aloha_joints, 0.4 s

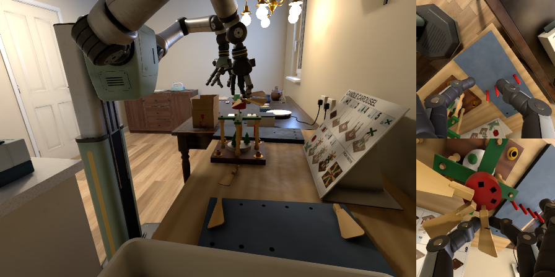R joints 123 13 -112 105 -61 17 76, 516 19 262, 17 13 -98, -32 95 7, 8, tips 0 -15 144, 23 82 143, 0 11 146, -23 82 143. L joints 144 57 -134 119 -80 24 -2, 446 342 282, 1 0 -100, 83 56 1, 30, tips 0 25 145, 23 -102 129, 0 -23 147, -23 -101 130. Torso joints 744. Base. Camera 389 -868 371, -4 95 -32, 100 3 -5
[2.515, 0.995, -2.340, 2.083, -1.402, 0.427, -0.036, 0.24, 0.000, 0.025, 0.145, 0.023, -0.102, 0.129, 0.000, -0.023, 0.147, -0.023, -0.101, 0.130, 2.144, 0.231, -1.949, 1.834, -1.059, 0.297, 1.323, 0.06, 0.000, -0.015, 0.144, 0.023, 0.082, 0.143, 0.000, 0.011, 0.146, -0.023, 0.082, 0.143, 0.744, 0.000, 0.000, 0.000]

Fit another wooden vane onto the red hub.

[2.515, 0.994, -2.340, 2.082, -1.402, 0.427, -0.036, 0.24, 0.000, 0.024, 0.145, 0.023, -0.102, 0.129, 0.000, -0.023, 0.147, -0.023, -0.103, 0.129, 2.126, 0.230, -1.957, 1.837, -1.049, 0.279, 1.306, 0.00, 0.000, -0.011, 0.143, 0.023, 0.082, 0.143, 0.000, 0.004, 0.144, -0.023, 0.083, 0.143, 0.744, 0.000, 0.000, 0.000]
